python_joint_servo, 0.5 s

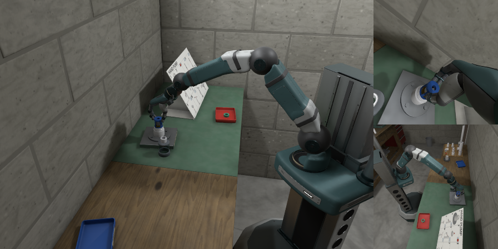R joints 54 34 85 21 0, 465 -534 881, 2 -3 -100, 59 -81 3, 33, tips 15 24 124, 21 72 125, 4 72 125. Torso joints 485. Base. Camera 874 596 1572, -38 -77 -52, -90 44 0
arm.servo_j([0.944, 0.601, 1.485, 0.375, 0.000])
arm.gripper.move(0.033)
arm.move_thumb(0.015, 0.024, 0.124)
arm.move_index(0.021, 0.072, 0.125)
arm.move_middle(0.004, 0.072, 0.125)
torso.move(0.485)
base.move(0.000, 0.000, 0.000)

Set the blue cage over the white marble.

arm.servo_j([0.944, 0.600, 1.486, 0.376, 0.000])
arm.gripper.move(0.053)
arm.move_thumb(0.015, 0.012, 0.124)
arm.move_index(0.021, 0.080, 0.125)
arm.move_middle(0.004, 0.080, 0.125)
